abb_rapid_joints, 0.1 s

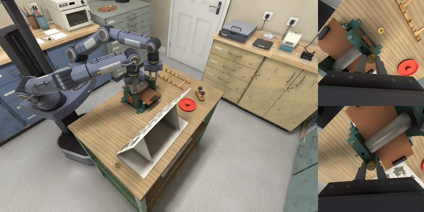R joints -10 66 52 44 -61 98 -85, 593 11 150, 0 0 -100, 79 62 0, 25. L joints -12 59 -6 33 -15 91 121, 655 161 150, 0 0 -100, 92 39 0, 25. Torso joints 481. Base. Camera 914 -609 777, -18 65 -74, 95 30 4
T_ROB_R: MoveAbsJ [-9.9,65.7,51.7,44.2,-60.7,98.1,-85.3], vmax, fine, tool0;
T_ROB_R: g_MoveTo 25.4;
T_ROB_L: MoveAbsJ [-11.8,58.6,-6.0,33.1,-14.8,91.2,121.4], vmax, fine, tool0;
T_ROB_L: g_MoveTo 24.7;
Set_torso [481.1];
Set_base [0.0,0.0,0.0];

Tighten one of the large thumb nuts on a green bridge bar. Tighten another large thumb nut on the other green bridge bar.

T_ROB_R: MoveAbsJ [-9.8,65.7,51.7,44.2,-60.7,98.1,-85.4], vmax, fine, tool0;
T_ROB_R: g_MoveTo 16.2;
T_ROB_L: MoveAbsJ [-11.7,58.6,-6.1,33.0,-14.7,91.3,121.6], vmax, fine, tool0;
T_ROB_L: g_MoveTo 15.9;
Set_base [0.0,-0.1,0.0];
